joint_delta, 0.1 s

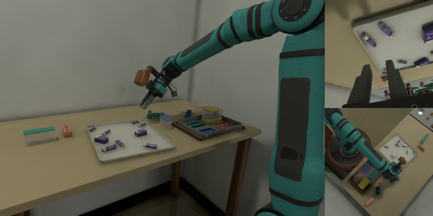R joints -12 4 112 43 64 -100, 637 266 93, -4 62 -78, -100 -5 1, 23. Camera -243 541 367, 88 -37 -29, -37 -93 6

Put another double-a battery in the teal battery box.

R447466518405423677500
